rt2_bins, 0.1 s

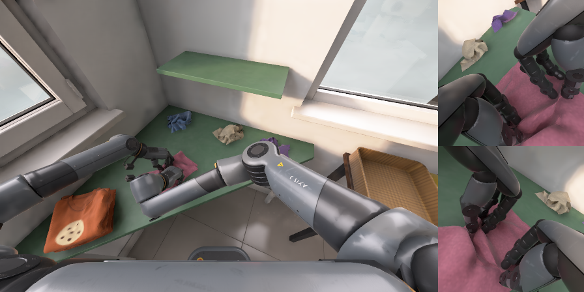R 421 210 797, 5 11 -99, 89 -45 -1, 13, tips 17 35 124, 24 54 126, 6 75 124, -13 54 121. L 496 257 798, -9 -5 -99, -46 89 0, 9, tips 16 -30 124, 24 -51 125, 6 -62 125, -13 -48 122. Base. Head 0 50. Camera 125 -1 1408, 64 0 -77, 0 -100 0

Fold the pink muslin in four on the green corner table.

0 128 128 128 128 128 128 255 128 129 128 128 128 128 128 129 128 128 127 128 128 128 128 128 128 128 255 129 120 126 128 132 127 128 127 127 128 127 128 128 128 128 128 128
